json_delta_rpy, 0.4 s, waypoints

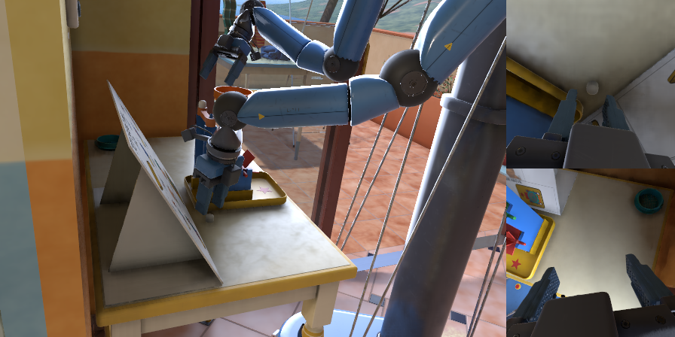R 390 -465 235, 52 27 -81, 46 -89 0, 94. L 512 -70 41, 9 -18 -98, 88 47 0, 38. Base. Camera 757 700 471, -37 -84 -39, -93 36 9

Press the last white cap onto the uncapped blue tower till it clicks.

{"right": {"position": {"x": 0.2, "y": -0.1, "z": -0.1}}, "left": {"position": {"x": 1.8, "y": -3.4, "z": -24.5}, "rotation": {"roll": 0.0, "pitch": -0.1, "yaw": 0.0}}, "base": {"forward": 0.1, "left": 0.1, "turn_left": 0.0}}
